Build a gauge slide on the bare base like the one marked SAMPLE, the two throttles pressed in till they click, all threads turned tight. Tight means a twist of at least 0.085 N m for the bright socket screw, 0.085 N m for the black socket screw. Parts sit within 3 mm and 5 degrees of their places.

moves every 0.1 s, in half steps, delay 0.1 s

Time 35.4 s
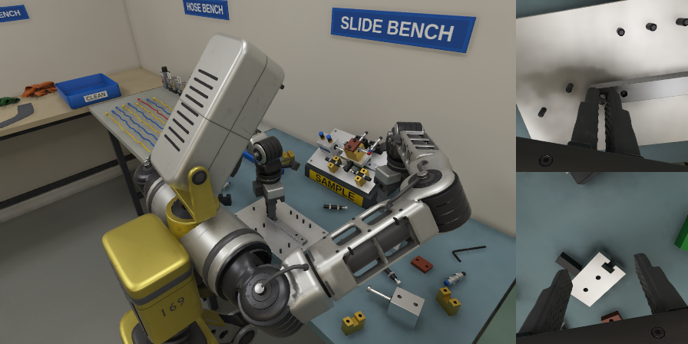C534 R582649418500600500594500534062e564586348 L500660428500600500519500402009e453600482

L500500497499624502500
L498500499499616502500e499506502
L498500499500574500500
hold
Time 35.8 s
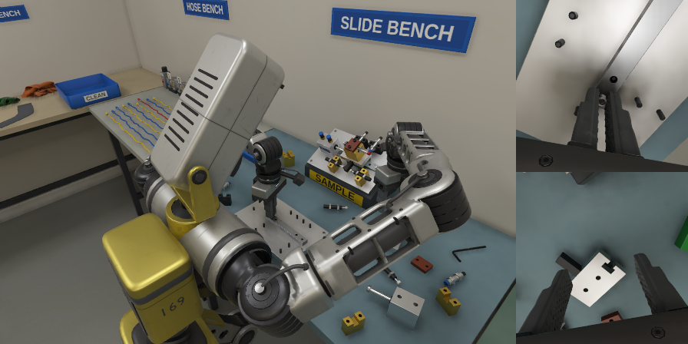C534 R582649418500600500594500534062e564586348 L500660428500600500440500420009e453602482

hold
hold
L500500500500500500510
L500500500500500500506
hold
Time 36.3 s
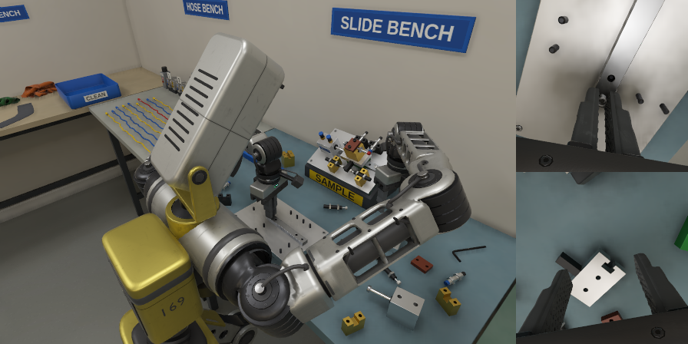C534 R582649418500600500594500534062e564586348 L500660428500600500436500423013e453602482

hold
L500500500500474500500
L500500500500426500500
L500500500500390500500
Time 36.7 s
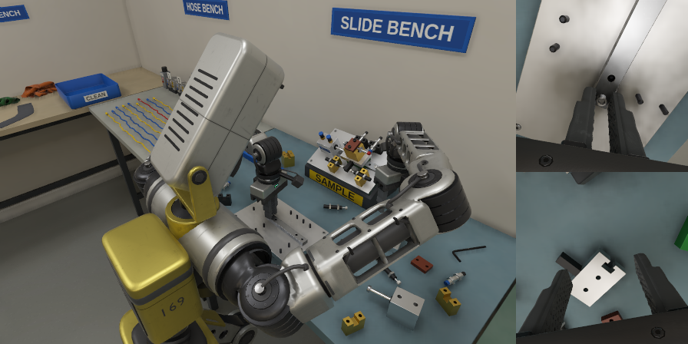C534 R582649418500600500594500534062e564586348 L500660428500600500441500419015e453602482

L500500500500378500500e498488499
L500500500500378500500
L500500500500378500500
L500500500498378499500e497486498
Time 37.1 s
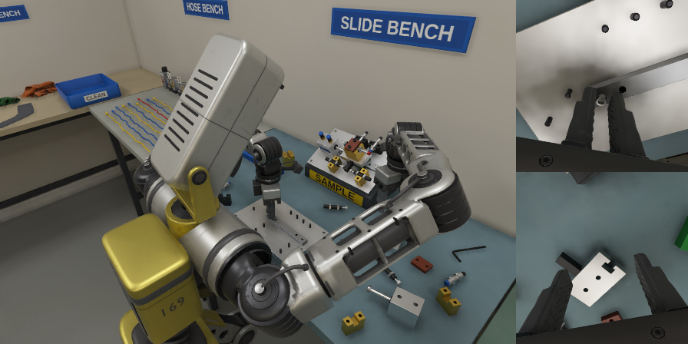C534 R582649418500600500594500534062e564586348 L500660428500600500520500402015e453600482

L500500500498378499500
L500500500500378500500
L500500500500378500500e500486497
L500500500500378500500
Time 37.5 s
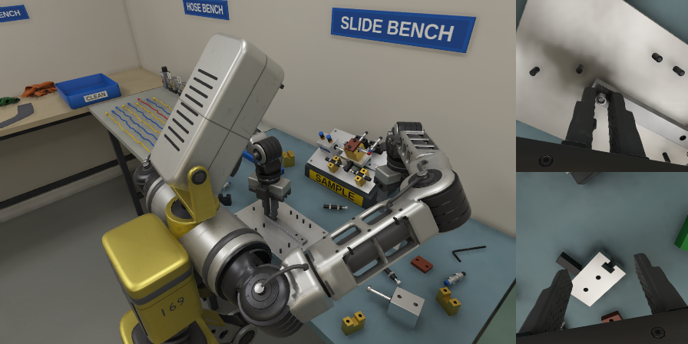C534 R582649418500600500594500534062e564586348 L500660428500600500589500454015e453598482

L500500500500378500500
L500500500500376500500e498484496
L500500500500376500500
L501498498500378500500
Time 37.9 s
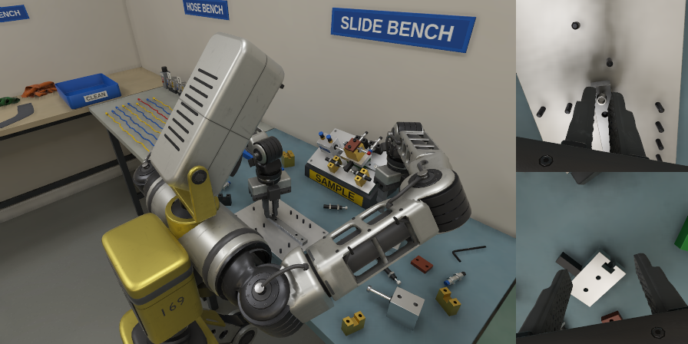C534 R582649418500600500594500534062e564586348 L500660428500600500591500541015e453595481

L500500500500378500500e497482498
L500500500500378500500
L498500499500378500500
L500500500500378500500
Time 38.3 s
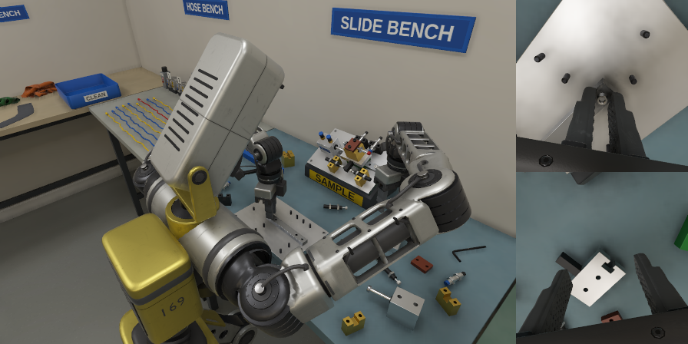C534 R582649418500600500594500534062e564586348 L500660428500600500526500597015e452591480

L500500500500378500500e497480493
L500500500500378500500
L500500500500378500500
L500500500500378500500
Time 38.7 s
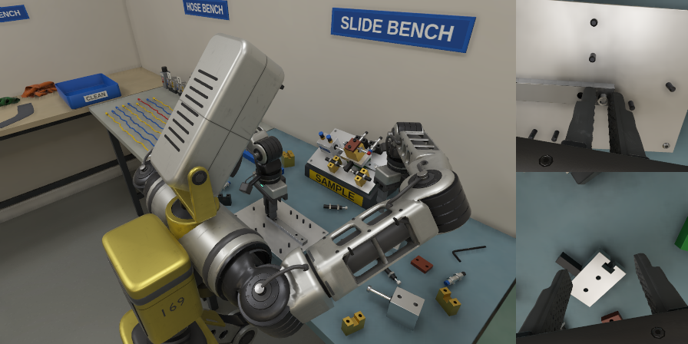C534 R582649418500600500594500534062e564586348 L500660427500600500441500581015e452588479

L500500500500376500500e500476490
L500500500500376500500
L500500500500378500500
L500500500500406500500
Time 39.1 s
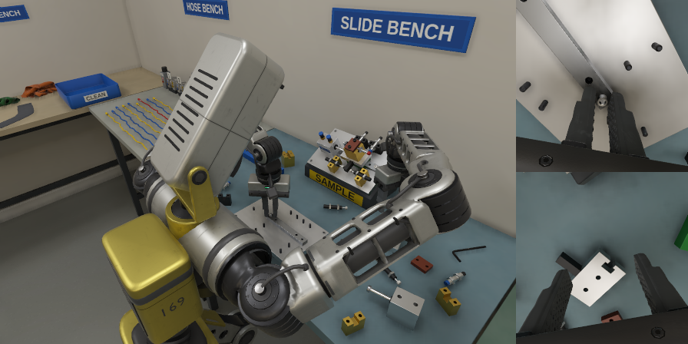C534 R582649418500600500594500534062e564586348 L500660427500600500400500504015e452584477

L500498500500452500500
hold
hold
hold
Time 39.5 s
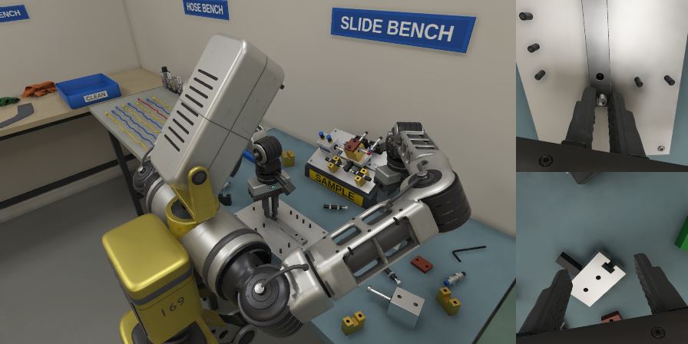C534 R582649418500600500594500534062e564586348 L500659427500600500408500462015e452582476

L500502500500500500486
hold
L500500500
hold
L500500500500526500500
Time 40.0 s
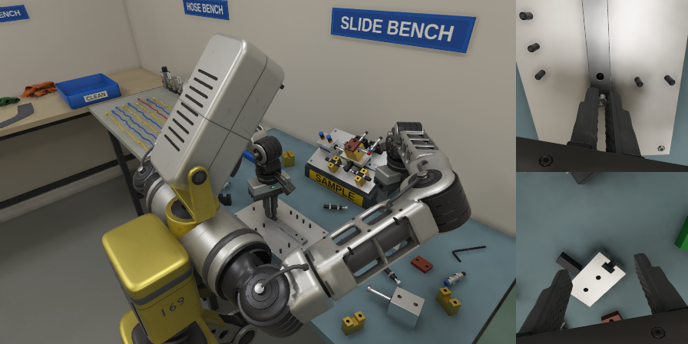C534 R582649418500600500594500534062e564586348 L500659428500600500408500462009e452582476

L500500500500574500500e500506503
L500500500500610500500
L500500500500620500500
L502500501500622500500
